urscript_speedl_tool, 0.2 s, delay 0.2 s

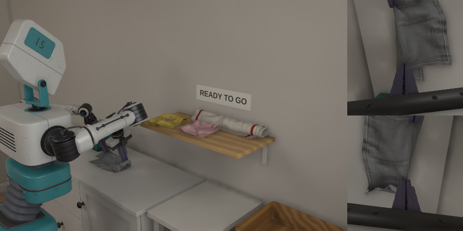R -261 756 1745, 12 93 35, 68 -34 65, 2. L -383 757 1868, 34 93 12, -68 33 -65, 2. Base. Camera 839, 0 29 96, 100 1 0

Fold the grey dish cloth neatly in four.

speedl(in_tool([0.003, 0.036, 0.043, -0.11, 0.01, -0.02]), a=5) # right
rq_move(248) # right
speedl(in_tool([-0.018, -0.036, 0.043, 0.11, 0.00, 0.03]), a=5) # left
rq_move(245) # left
set_base([0.000, 0.000, 0.00])
